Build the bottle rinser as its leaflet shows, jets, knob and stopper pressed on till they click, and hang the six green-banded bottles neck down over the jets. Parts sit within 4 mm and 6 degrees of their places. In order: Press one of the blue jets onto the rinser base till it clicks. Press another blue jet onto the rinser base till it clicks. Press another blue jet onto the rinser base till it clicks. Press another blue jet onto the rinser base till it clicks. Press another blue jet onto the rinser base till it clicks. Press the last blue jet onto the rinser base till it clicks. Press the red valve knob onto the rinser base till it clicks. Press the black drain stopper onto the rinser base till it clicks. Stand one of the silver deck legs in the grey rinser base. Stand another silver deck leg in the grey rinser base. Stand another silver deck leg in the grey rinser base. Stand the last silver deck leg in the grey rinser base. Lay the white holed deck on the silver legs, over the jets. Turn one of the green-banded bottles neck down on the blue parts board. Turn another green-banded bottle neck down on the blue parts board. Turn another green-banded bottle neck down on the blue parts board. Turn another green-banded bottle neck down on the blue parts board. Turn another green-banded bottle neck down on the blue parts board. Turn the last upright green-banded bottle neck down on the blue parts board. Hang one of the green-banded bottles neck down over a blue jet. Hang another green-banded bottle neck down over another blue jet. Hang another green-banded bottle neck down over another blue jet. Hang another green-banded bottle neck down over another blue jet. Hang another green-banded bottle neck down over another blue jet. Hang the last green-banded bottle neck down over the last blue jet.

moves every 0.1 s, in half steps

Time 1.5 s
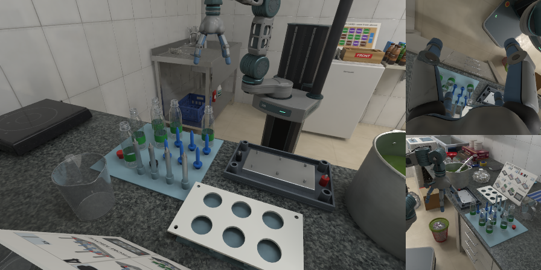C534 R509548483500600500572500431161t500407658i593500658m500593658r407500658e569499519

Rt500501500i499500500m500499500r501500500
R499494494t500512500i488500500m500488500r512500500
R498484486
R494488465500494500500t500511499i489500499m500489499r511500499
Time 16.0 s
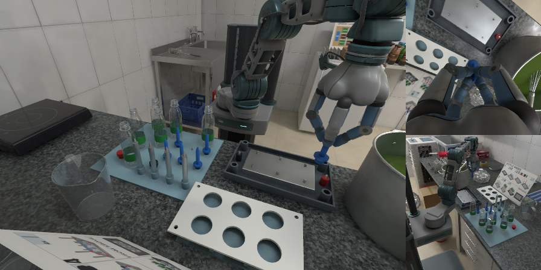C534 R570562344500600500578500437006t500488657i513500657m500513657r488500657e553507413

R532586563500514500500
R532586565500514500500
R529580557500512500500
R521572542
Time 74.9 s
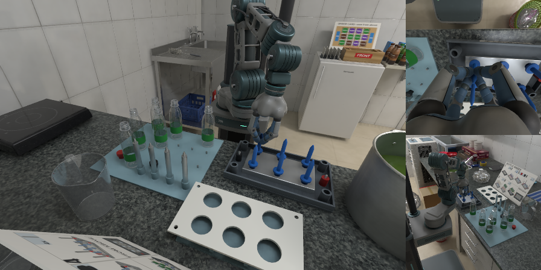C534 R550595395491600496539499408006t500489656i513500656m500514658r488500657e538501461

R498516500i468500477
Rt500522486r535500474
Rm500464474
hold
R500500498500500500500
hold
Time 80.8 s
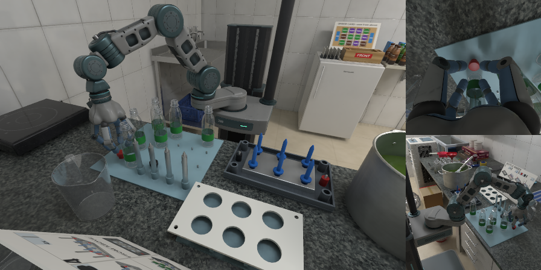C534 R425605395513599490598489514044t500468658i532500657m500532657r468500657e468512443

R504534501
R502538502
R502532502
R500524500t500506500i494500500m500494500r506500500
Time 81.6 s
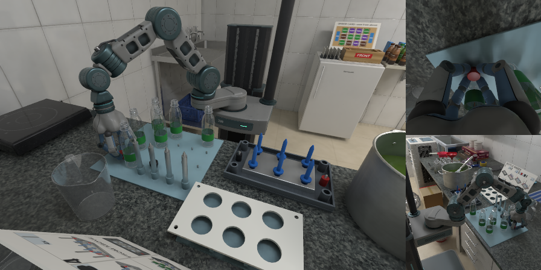C534 R426612395512599490598489513026t500479659i522500659m500523659r478500659e466514441

Rt500514491i478500487m500477487r522500487
R500498500t500522485i467500476m500466476r533500476
R500484500r532500478
R500464500i467500478r532500478
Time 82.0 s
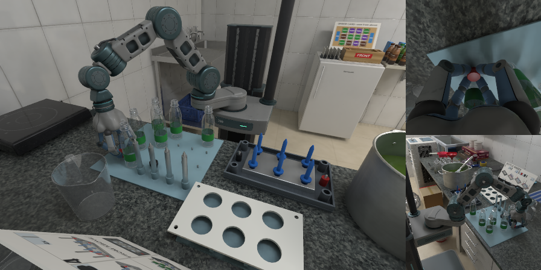C534 R426611395513599490598489514023t500480656i521500657m500522657r479500657e466513442

R500438500m500467478
R500416500
R500396500
R504384498500502500500
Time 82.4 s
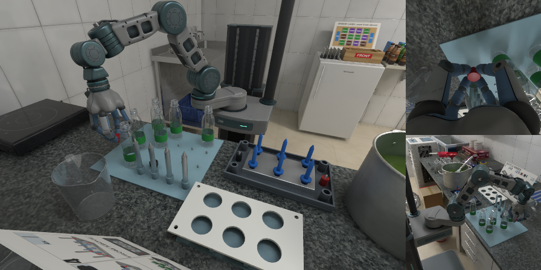C534 R426592395512599490599489513023t500480656i521500657m500522657r480500657e470510445

R514386496500506502500
R526396495500510502500
R543406493497510504500
R573422489491508511500
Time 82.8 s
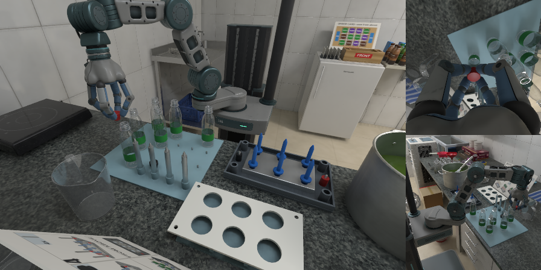C534 R432570393507599487600494507023t500480656i521500657m500522657r480500656e476506447

R605440485488508514500
R629464480e623470531
R636484475498504500500
R637498471501506496500
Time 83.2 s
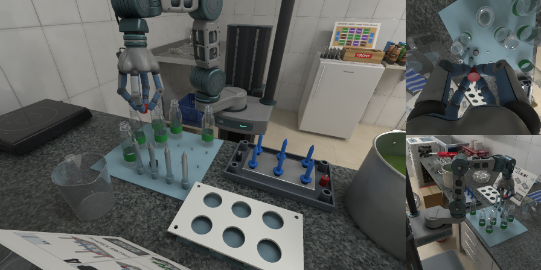C534 R459564389501598482600499503023t500480656i521500657m500522657r480500656e500499454

R642500472503506496500
R642500474503504496500
R640500473503504496500
R640500473501504496500
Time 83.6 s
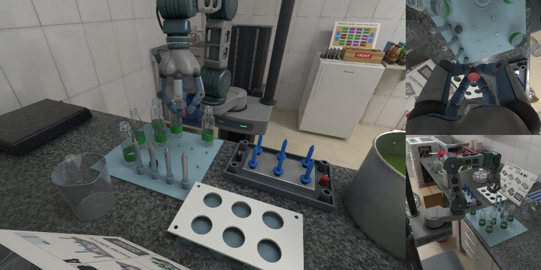C534 R488563383503599484600497499023t500480656i521500657m500522657r480500656e514500458

R640500475501502496500
R640500475501502496500t500520489m500466477
R640502473503502496500
R640502473503502496500
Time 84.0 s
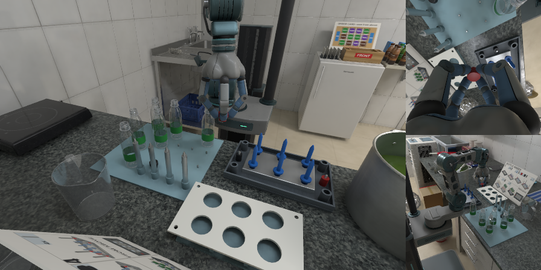C534 R518564377505599485600495497023t500480656i521500657m500521657r480500656e522500458

R640500473503502496500
R640500475503502496500
R640502473504502498500
R640508473506500499500
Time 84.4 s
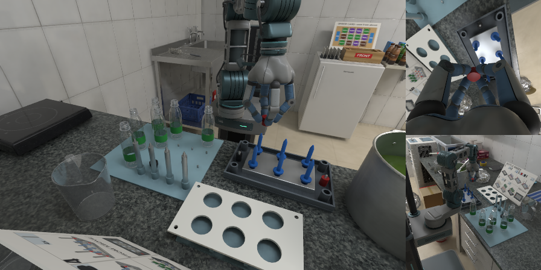C534 R547564372506599488600493495023t500480656i521500657m500521657r480500656e529500452

R638518473508500499500
R634534473506502499500
R628552476502504498500
R616574480500504498500
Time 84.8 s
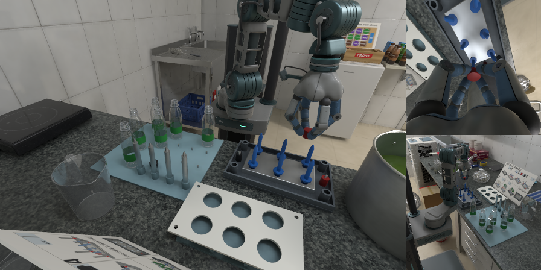C534 R575572367506600493599493492023t500480656i521500657m500521657r480500656e541499439

R602588481498504498500
R587592483498504498500
R571588487498504496500
R549578490
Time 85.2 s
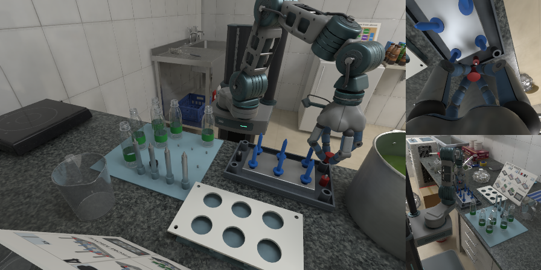C534 R593591364507599492599493490023t500480656i521500657m500521657r480500656e553502428

R529566492
R512548497
R502530500
R496514499
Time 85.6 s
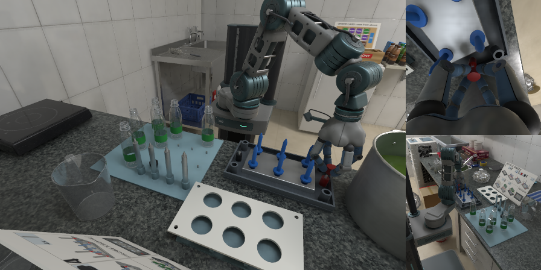C534 R595600363507599492599492490023t500480656i521500657m500521657r480500656e557504424

R498508498498500500500
R498504500
hold
hold
hold
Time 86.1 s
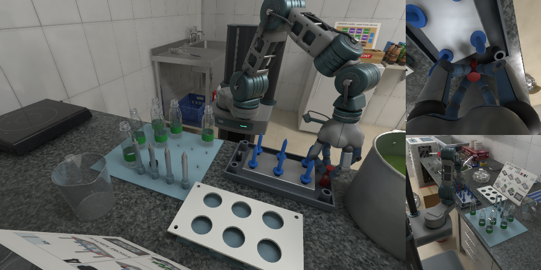C534 R595601363507599491599492490023t500480656i521500657m500521657r480500656e557504424

R498500500
R496502502
R494504503
R498508502
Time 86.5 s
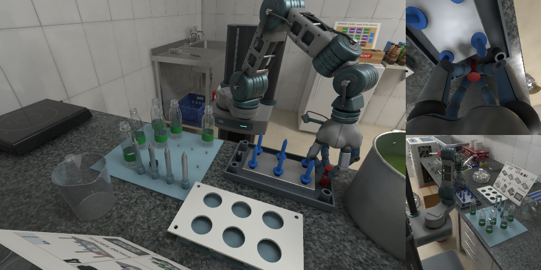C534 R594601363507599491599492490023t500480656i521500657m500521657r480500656e557503424

R500510500i467500477m501466476
R500512500
R498512500
R498512500
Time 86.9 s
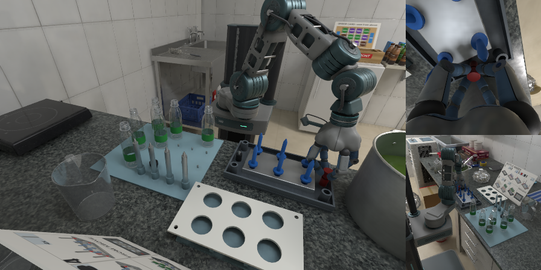C534 R595604363507599491599492490023t500480656i521500657m500521656r480500656e557504423

R500512502
R500512502
R500512502
R500516500
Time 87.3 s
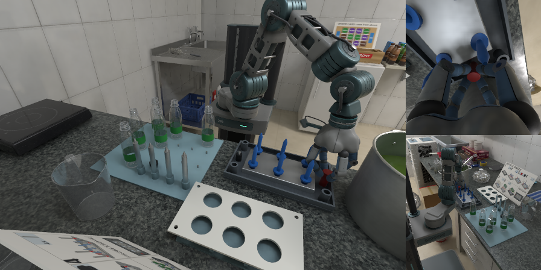C534 R595605363507599490599492490023t500480656i521500656m500521656r479500656e557504422

R498520500
R498524500
R500502498500500500500t500521488i468500479m500467479r532500479
R500500500
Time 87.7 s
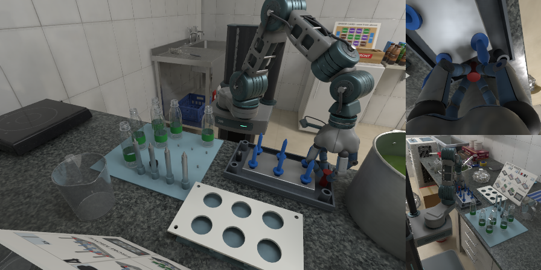C534 R595605363508599490599491490023t500480656i521500656m500521656r480500656e557504422

R500502500
hold
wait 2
Rt500519489i470500482m500470482r529500482
R500502500502500502500t500509496i486500493m500486493r514500493
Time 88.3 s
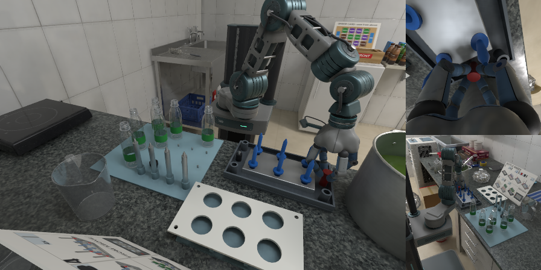C534 R595605363508599490599491490023t500480656i521500656m500522656r479500656e557504423

Rt500499500i501500500m500501500r499500500
Rt500497500i503500500m500503500r497500500
Rt500496500i504500500m500504500r496500500
hold
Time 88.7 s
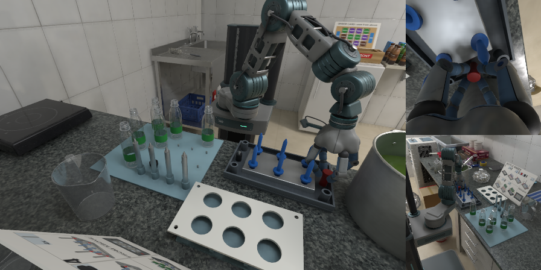C534 R595605363507599491599492490030t500476656i525500656m500525656r476500656e557504422

Rt500498500r498500500
R500500502t500497500i502500500m500501500r498500500
Rt500497501i502500501m500502501r497500501
R500490500t500497501i502500501m500502501r497500501
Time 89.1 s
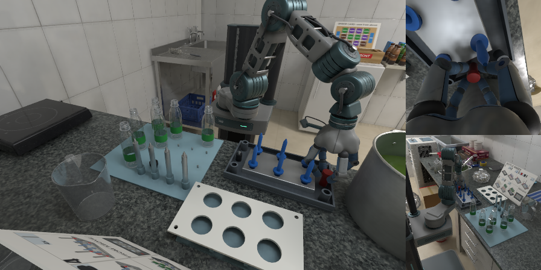C534 R595606363507599491599492490035t500473657i527500657m500527657r473500657e558504422

R500478500t500495501i504500501m500505501r495500501
R498468500t500493501i507500501m500507501r493500501
R500464500t500494500i507500500
R500462500m500504500r496500500
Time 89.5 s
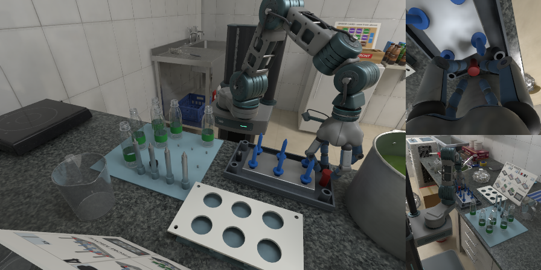C534 R594599363507599491599492490048t500466657i533500658m500533658r467500658e556503425

R500462500r498500500
R500464500
R500464500
R500462500
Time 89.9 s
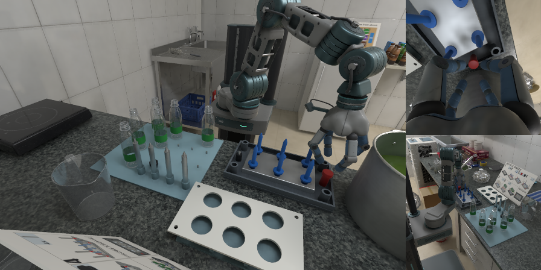C534 R595591363507599491599492490050t500465657i535500657m500534657r466500658e555502427

R498462500
R490460501500502500500
R482456502500506500500
R458458505500514500500
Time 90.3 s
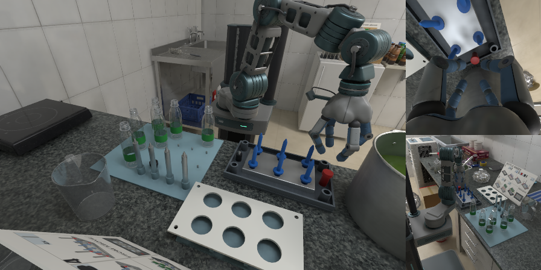C534 R592582364507599490599492487050t500465657i535500657m500534657r466500658e552501430

R431464509500524500500
R401478512500534498500
R379490517498544498500
R369498520498552500500
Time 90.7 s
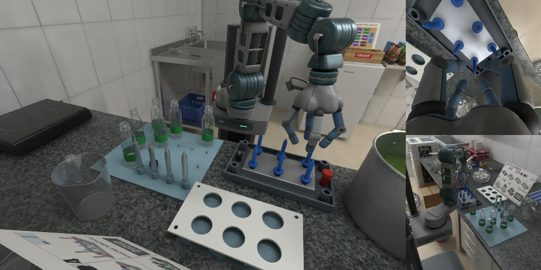C534 R570578367505599487591490461050t500465657i535500657m500534657r466500658e542499439

R366500521500556500500
R365500519500558500500
R363500519498562498500
R366500521498564500500
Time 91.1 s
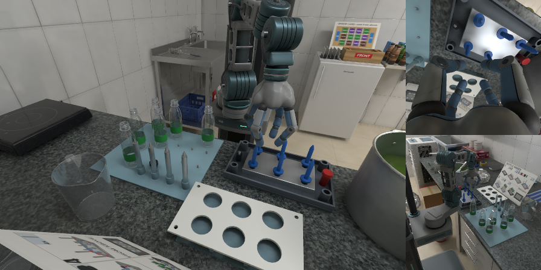C534 R542578371501599485566488426050t500465657i535500657m500534657r466500658e533500450

R366500521498566500500
R367500518496566500500
R365500519496566500500
R365500519496564500500
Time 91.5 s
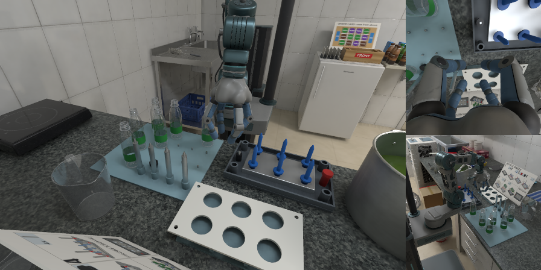C534 R513578375494598484524486404050t500465657i535500657m500534657r466500658e530500455

R367500518496564500500
R367500518496562500500
R365500519496560500500
R365500519496556500500
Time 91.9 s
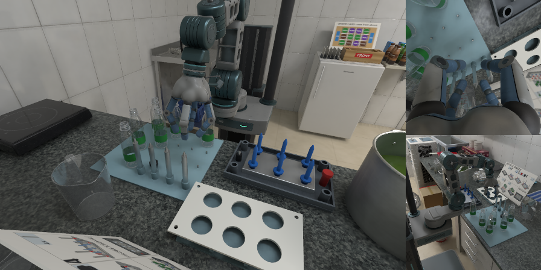C534 R485578379487598485480483403050t500465657i535500657m500534657r466500658e525500453

R367500518496550500500
R383518516496542502500
R403542512498532502500
R438564508498520502500
